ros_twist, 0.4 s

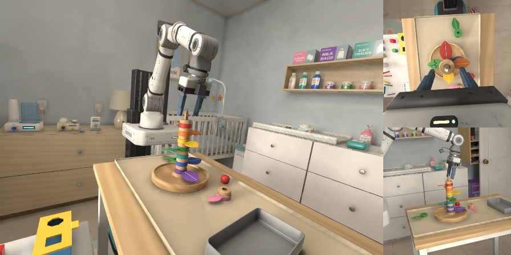R 572 -85 273, -26 1 -97, 0 100 1, 62. Base. Camera 1093 -462 320, -78 60 -16, 59 80 10

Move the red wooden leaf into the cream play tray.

twist: {linear: {x: -0.024, y: 0.002, z: -0.089}, angular: {x: 0.00, y: 0.00, z: 0.00}}
gripper: {position: 0.062}
cmd_vel: {linear: {x: 0.000, y: 0.000}, angular: {z: 0.000}}
